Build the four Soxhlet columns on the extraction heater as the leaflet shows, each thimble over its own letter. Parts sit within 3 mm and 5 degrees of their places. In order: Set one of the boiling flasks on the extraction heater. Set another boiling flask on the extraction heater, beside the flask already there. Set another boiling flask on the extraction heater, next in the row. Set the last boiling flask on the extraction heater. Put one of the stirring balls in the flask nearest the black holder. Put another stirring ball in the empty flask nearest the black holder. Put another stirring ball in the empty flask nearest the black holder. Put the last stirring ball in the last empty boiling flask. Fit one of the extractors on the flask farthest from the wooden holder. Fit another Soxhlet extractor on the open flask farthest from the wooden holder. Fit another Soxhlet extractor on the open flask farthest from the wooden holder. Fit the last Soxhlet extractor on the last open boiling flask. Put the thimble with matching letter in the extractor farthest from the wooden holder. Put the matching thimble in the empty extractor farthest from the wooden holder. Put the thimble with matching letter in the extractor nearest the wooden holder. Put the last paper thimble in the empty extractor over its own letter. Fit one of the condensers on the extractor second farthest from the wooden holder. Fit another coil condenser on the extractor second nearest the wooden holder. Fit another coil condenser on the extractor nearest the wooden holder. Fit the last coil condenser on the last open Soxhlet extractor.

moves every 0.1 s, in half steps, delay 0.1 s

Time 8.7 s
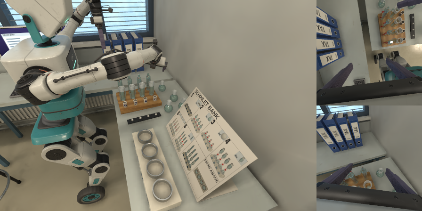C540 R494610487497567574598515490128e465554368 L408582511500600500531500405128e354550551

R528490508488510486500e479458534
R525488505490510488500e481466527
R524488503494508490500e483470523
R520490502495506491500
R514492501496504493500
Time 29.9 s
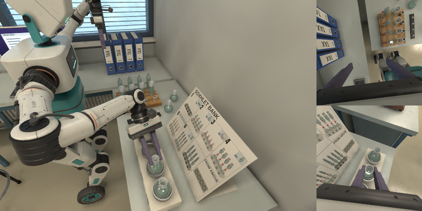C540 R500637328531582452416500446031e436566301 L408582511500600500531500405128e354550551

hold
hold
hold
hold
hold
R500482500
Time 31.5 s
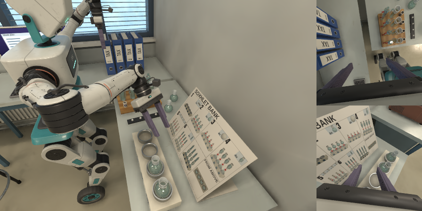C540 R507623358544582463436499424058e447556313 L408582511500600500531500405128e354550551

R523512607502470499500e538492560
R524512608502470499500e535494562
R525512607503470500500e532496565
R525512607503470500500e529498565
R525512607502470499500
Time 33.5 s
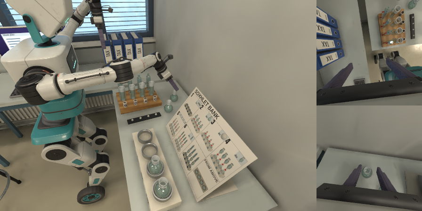C540 R533638468554582517531500405058e463569390 L408582511500600500531500405128e354550551

hold
R502500499
hold
hold
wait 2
R500514500
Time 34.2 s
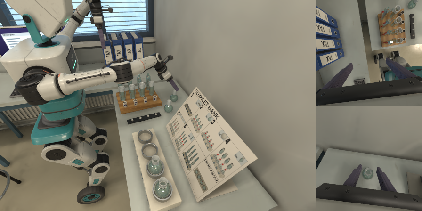C540 R533639469554582518531500405058e463571391 L408582511500600500531500405128e354550551

R500530500
R500542500
R501544502
R500536500
R500524500
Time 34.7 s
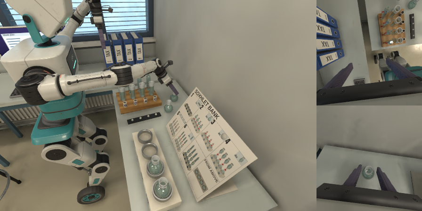C540 R533648469554582518531500405058e462575393 L408582511500600500531500405128e354550551

R502512499
hold
R500500500
R498500501500500500460
R500500500500500500460
R500500500500500500460
hold
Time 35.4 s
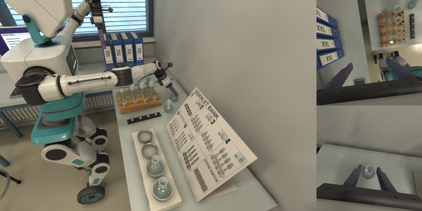C540 R533650469554582518531500405058e462577393 L408582511500600500531500405128e354550551

R500500500500500500460
R500500500500500500469
hold
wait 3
R499482496
R497460490500502500500
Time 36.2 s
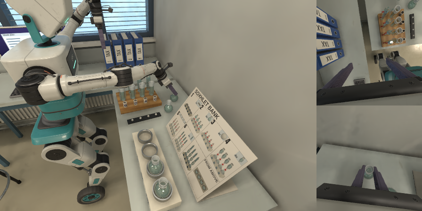C540 R533650469554582517531500405030e462577393 L408582511500600500531500405128e354550551

R492436472500508500500
R487422456500514500500
R481418437500520500500e510430447
R476422426498524501500
R472432414498526501500
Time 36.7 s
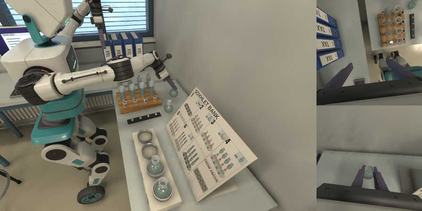C540 R530631458557581512519500402030e465565383 L408582511500600500531500405128e354550551

R471444407498528501500
R470458400498528501500
R466470395498528501500
R465482391498528501500
R465490391498528501500
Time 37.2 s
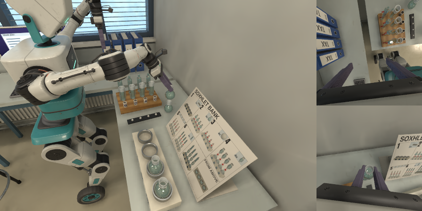C540 R521619432558581497495500400030e465552364 L408582511500600500531500405128e354550551

R465500391498528501500
R465504388498528501500e485488426
R465508388498528501500e482490429
R465510391500528503500
R465512391498528501500
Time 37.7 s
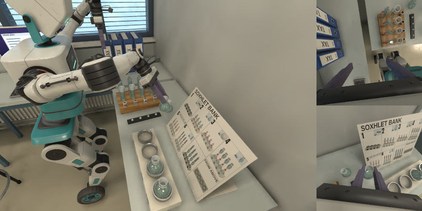C540 R511619403555582483470501405030e461549344 L408582511500600500531500405128e354550551

R464512389498528501500
R464512389498528501500
R464512389498528501500
R465514391498528501500e463516432
R465514391498528501500e457518431
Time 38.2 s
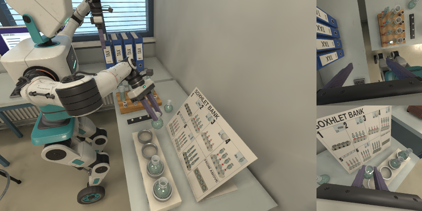C540 R501622373549582470447501415030e453553323 L408582511500600500531500405128e354550551

R467514397498526501500e456528433
R469518408500520500500e454530439
R478524437500512500500
R489524465498506501500
R496516485
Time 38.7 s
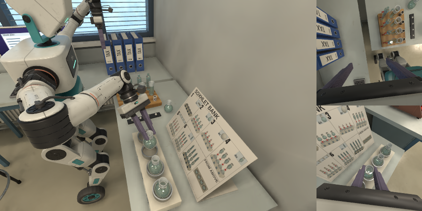C540 R493628350543582462433500426030e441560306 L408582511500600500531500405128e354550551

hold
hold
hold
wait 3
R500514500
R500528500
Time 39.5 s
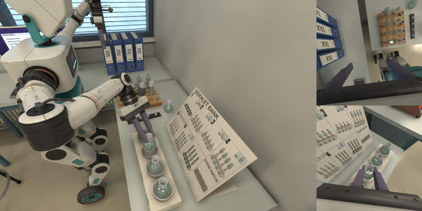C540 R493629350542582462433500426030e441561305 L408582511500600500531500405128e354550551

R500534500
R501530502
R500524500
R500518500500500500528
R500510500
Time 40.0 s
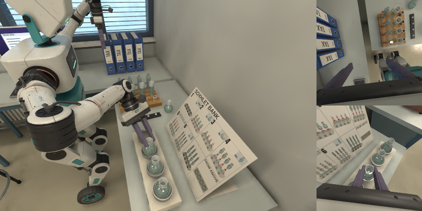C540 R493637350542582462433500426030e442563306 L408582511500600500531500405128e354550551

R500504500
hold
hold
hold
hold
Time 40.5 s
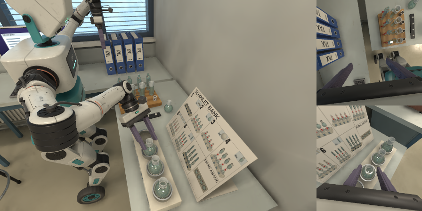C540 R493638350542582462433500426058e443563306 L408582511500600500531500405128e354550551

hold
R500482500
R501460502
R502438509500498500500
R507426520501496502500e499468508
R513440544503494503500
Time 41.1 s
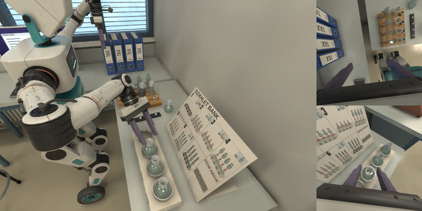C540 R493628351543582462434500425058e442561306 L408582511500600500531500405128e354550551

R519466565504494505500
R526494586505494506500
R530510598505492506500
R531518602505490506500
R530520603505490506500e544488583
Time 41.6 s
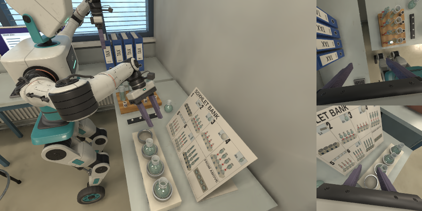C540 R500623372541586468439500421058e451553320 L408582511500600500531500405128e354550551

R530520603505492506500e540492587
R531520602505492506500e534498586
R531520602507490505500e529508583
R531520602507490505500
R531520602505490506500
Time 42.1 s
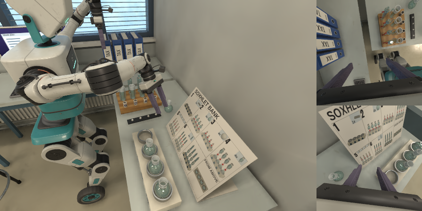C540 R509628400537589475445499417058e462552344 L408582511500600500531500405128e354550551

R531520602505490506500
R531520602505490506500
R532520599507492505500
R531522595505492503500
R527522585504492502500
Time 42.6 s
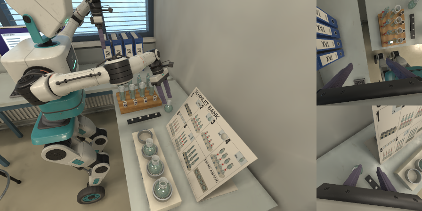C540 R517634427532593481451499413058e466559369 L408582511500600500531500405128e354550551

R521524558501494502500
R513524531
R508514512
hold
R503500500502500499500
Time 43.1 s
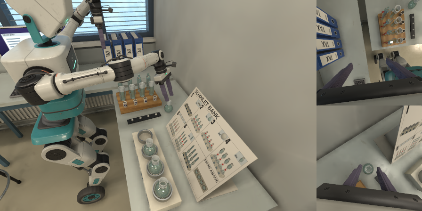C540 R521639439532593483454499411058e464565384 L408582511500600500531500405128e354550551

R502500499
hold
hold
hold
R502514499
R502528499
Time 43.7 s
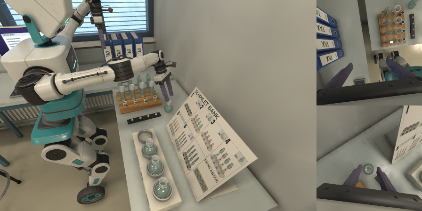C540 R521639438532593484454500411058e465565384 L408582511500600500531500405128e354550551

R500540500
R500544500
R500538500
R500526500
R498512501
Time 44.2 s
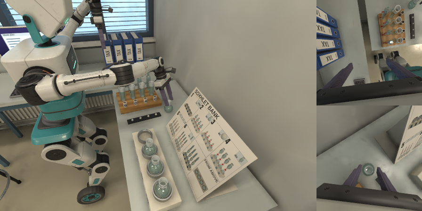C540 R521649438532593483454500411058e465570385 L408582511500600500531500405128e354550551

hold
R500500500
R500500500500500500460
R500500500500500500460
R500500500500500500460
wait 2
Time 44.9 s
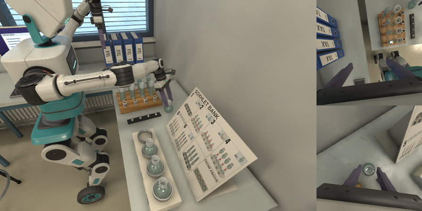C540 R521650438532593484454500411054e465571385 L408582511500600500531500405128e354550551

R500500500500500500460
R500500500500500500490
R500500500500500500490
R500500500500500500490
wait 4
R499484496
R494470487
R482462463
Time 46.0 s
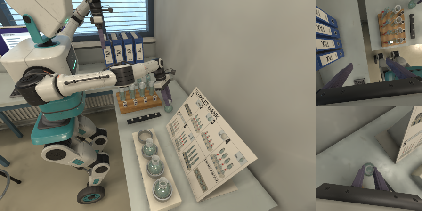C540 R521649438532593483454500411030e465571384 L408582511500600500531500405128e354550551

R468464438
R461464420
R456466414e501458405
R455468413
R455470413
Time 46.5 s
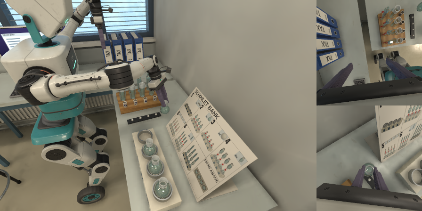C540 R512640422533593484455501411030e467560363 L408582511500600500531500405128e354550551

R456470411
R456470411
R455470410
R455472410
R453476411
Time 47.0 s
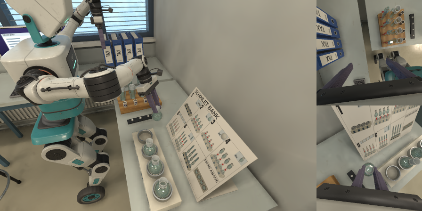C540 R500631398533593484455501411030e461555337 L408582511500600500531500405128e354550551

R453480411e452498412
R457486416
R461494423
R472508445
R486516468
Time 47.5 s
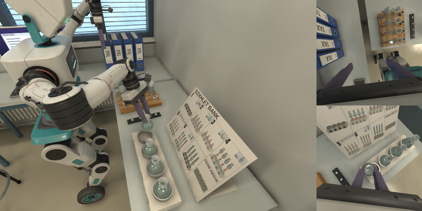C540 R488627376532593484455501411030e448556314 L408582511500600500531500405128e354550551

R494512487
hold
R500500500
hold
hold
hold
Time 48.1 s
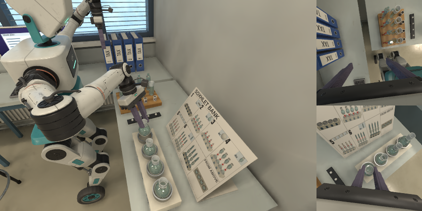C540 R486629371532593484454500411030e445559310 L408582511500600500531500405128e354550551

hold
R501514502
R503528500
R502534499
R500532500
R500526500
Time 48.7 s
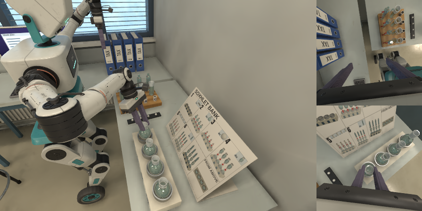C540 R486636371532593483454500411030e446561311 L408582511500600500531500405128e354550551

R500518500500500500528
R498510501
hold
hold
hold
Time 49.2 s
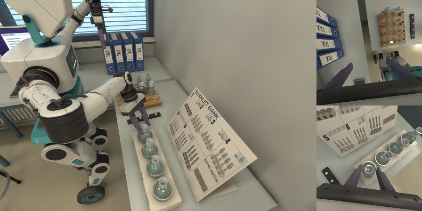C540 R486638372532593483454500411058e447562311 L408582511500600500531500405128e354550551

hold
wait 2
R501482502
R499464508
R492458531503496503500e508472519
R485462557502492506480
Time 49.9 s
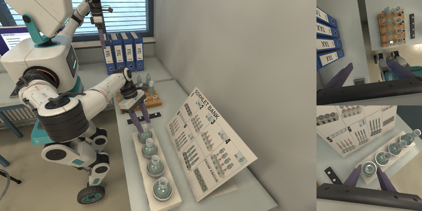C540 R485632374531594485455500411058e447559313 L408582511500600500531500405128e354550551

R481484582503488510500
R477510596505486512500
R477536596506486513500
R478554592506484513500e540508571
R480564585506484513500e535516570
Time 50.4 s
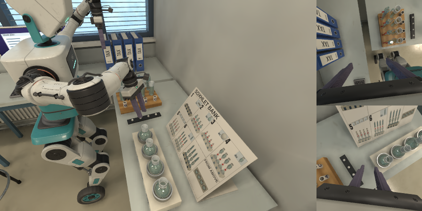C540 R480635396523597491465499406038e457556327 L408582511500600500531500405128e354550551

R481566582506484513500
R481566576506486513500
R483562567506488510500
R489550546505492506500
R495536522503494503500
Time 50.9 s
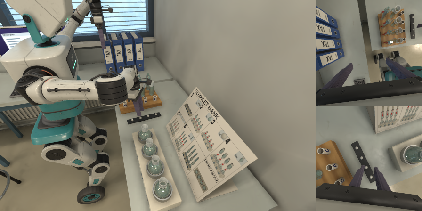C540 R476652416513599497478500403038e465563346 L408582511500600500531500405128e354550551

R498520507
R500506503
hold
hold
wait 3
R502512499
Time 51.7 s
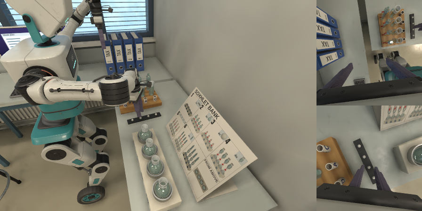C540 R475655418512599498479500402038e466566348 L408582511500600500531500405128e354550551

R502526499
R500534500
R500536500
R500530500
R500522500
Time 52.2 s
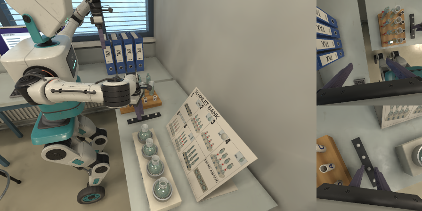C540 R475662418512599497479500402038e467569349 L408582511500600500531500405128e354550551

hold
hold
R500500500
R500500500500500500462
hold
hold
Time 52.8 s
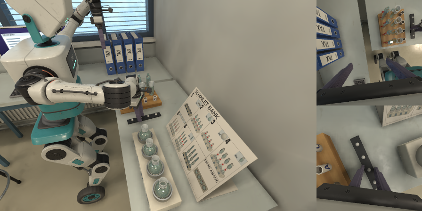C540 R475665418512599497479500402038e467571350 L408582511500600500531500405128e354550551

hold
hold
hold
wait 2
R500482497e499484498
R502462490e496472485
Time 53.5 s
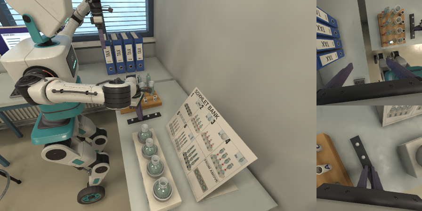C540 R475665418512599497479500402012e467571350 L408582511500600500531500405128e354550551

R508442469
R513432447
R515424432
R517426425
R519426424
